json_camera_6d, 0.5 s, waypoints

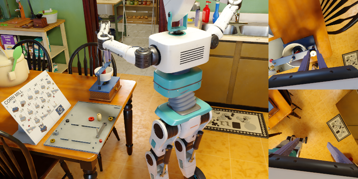R 397 -458 1854, 3 87 49, 86 -27 43, 128. L -194 -226 1914, 3 87 49, 42 -45 79, 27. Base. Camera 1732, -3 -87 -49
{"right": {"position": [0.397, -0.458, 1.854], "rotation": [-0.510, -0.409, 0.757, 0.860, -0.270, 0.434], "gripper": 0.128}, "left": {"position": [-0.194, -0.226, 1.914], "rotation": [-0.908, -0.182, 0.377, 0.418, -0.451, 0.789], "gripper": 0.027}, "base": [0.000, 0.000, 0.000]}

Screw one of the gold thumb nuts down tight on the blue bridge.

{"right": {"position": [0.398, -0.459, 1.853], "rotation": [-0.511, -0.408, 0.756, 0.859, -0.270, 0.434], "gripper": 0.128}, "left": {"position": [-0.194, -0.226, 1.914], "rotation": [-0.039, -0.487, 0.873, 0.999, -0.039, 0.022], "gripper": 0.000}, "base": [0.001, 0.000, 0.000]}
